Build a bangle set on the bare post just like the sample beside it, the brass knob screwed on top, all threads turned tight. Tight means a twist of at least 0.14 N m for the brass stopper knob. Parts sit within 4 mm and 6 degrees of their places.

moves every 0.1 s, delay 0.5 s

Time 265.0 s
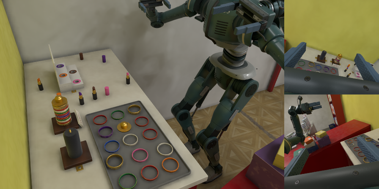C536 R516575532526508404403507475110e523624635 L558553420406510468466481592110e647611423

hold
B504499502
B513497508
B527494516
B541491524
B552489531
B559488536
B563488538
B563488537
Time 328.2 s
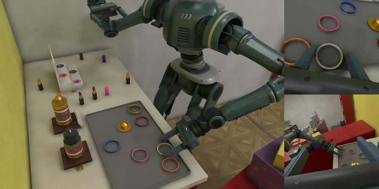C536 R468575492548508412412507453110e451624594 L519668399421560490487500599067e626597416

L500489500
L498477500
L487467499
L474466498
L461470497
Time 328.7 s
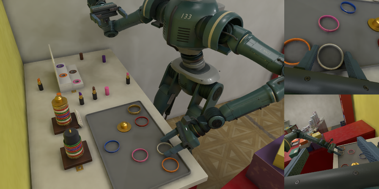C536 R468575492548508412412507453110e451624594 L519668399421560490487500599059e626597416

L453477496e469525487
L450481496e463528487
L449480496e457525488
L450481496500500500500
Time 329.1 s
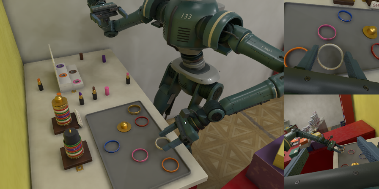C536 R468575492548507412412507453110e451624594 L516658399421560489487500599059e627594417

L449480496
L450481496
L450481496
L450482496
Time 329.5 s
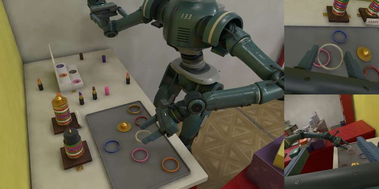C536 R468575492548508412412507453110e451624594 L496648397421560490487500599059e616603412

L449483496
L451487495
L453491496
L454495496499500501500
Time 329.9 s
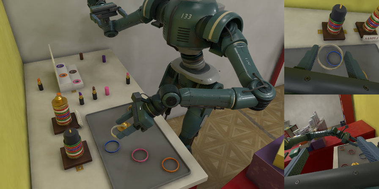C536 R468575492548508412412507453110e451624594 L475640396421561490487500599059e596611409

L457499496
L466501496
L476502497500500500500
L488501498
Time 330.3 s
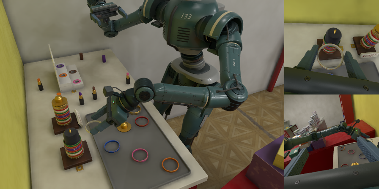C536 R468575492548508412412507453110e451624594 L454634394421561490487499599059e574613409

hold
L500500499
hold
L500502500
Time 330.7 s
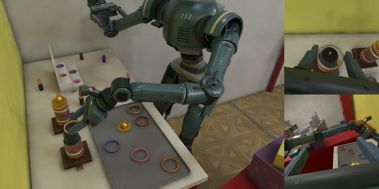C536 R468575492548508412412507453110e451624594 L438633393421560490488500599059e555611414

L500507500
L500513500
L500515499
L500515500
L500515500
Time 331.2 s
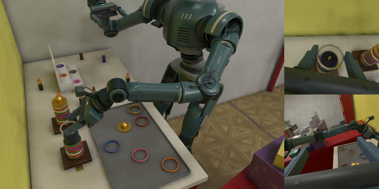C536 R468575492548508412412507453110e451624594 L436633392421560490488500599059e552610416

L500517500
L500517500
L500516500500500500516
L500509500
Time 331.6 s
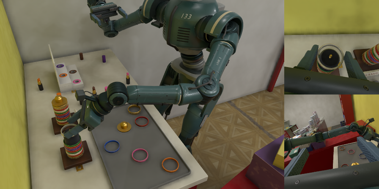C536 R468575492548508412412507453110e451624594 L436637392421560490488500599059e552612416

hold
hold
hold
hold
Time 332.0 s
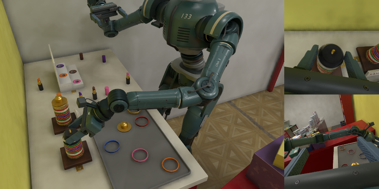C536 R468575492548508412412507453110e451624594 L436644392421560490488500599059e552615417

hold
hold
L512498501
L525496503
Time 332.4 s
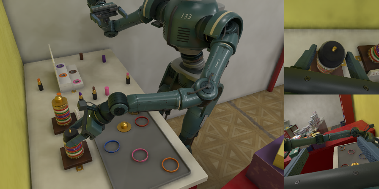C536 R468575492548508412412507453110e451624594 L436646392421560490488500599070e552616418

L540495507
L547496513
L548501522500503500500
L546507530500506500500e549501492
L543511536501507500500e546499495
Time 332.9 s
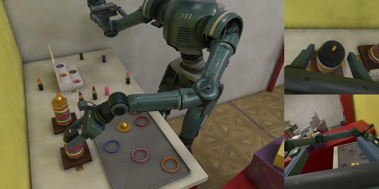C536 R468575492548507412412507453110e451624594 L437646392421560490488500599075e554616417

L541513538501506499500e542499498
L540514539501506499500e539497500
L541514539500507499500e539497502
L541514539500507500500e537495504
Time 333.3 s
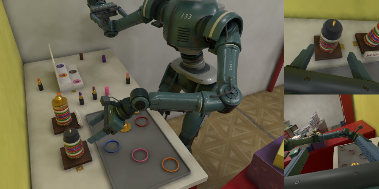C536 R468575492548507412412507453110e451624594 L455645398421560491489501599075e574618411

L540514539500507500500
L539513538501506500500
L536512535501506499500
L529509528500505499500
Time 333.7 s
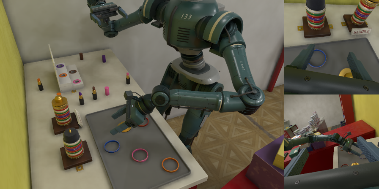C536 R468575492548507412412507453110e451624594 L473650413421561497497500600075e592617410

L520507519500504500500
L510504510
hold
L500500500
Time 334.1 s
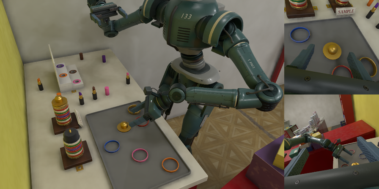C536 R468575492548507412412507453110e451624594 L490655429421561505506500600075e607615412

hold
L500501500
L497508500
L495515501
